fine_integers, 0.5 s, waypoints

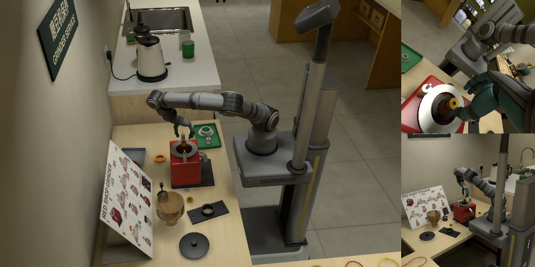R 412 4 240, 1 0 -100, -98 19 0, 40, tips 13 13 105, 20 66 105, 5 66 105. Base. Camera 433 1270 1252, -6 -78 -62, -100 8 -1
41246,357,24035,-20011,24151,-32,4013,1292,1301,10485,1994,6589,10545,523,6559,10542,0,0,0

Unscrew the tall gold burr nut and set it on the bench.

41376,441,21927,-19790,24357,2,3062,1292,1901,10485,1994,6089,10545,523,6059,10542,17,-11,-3
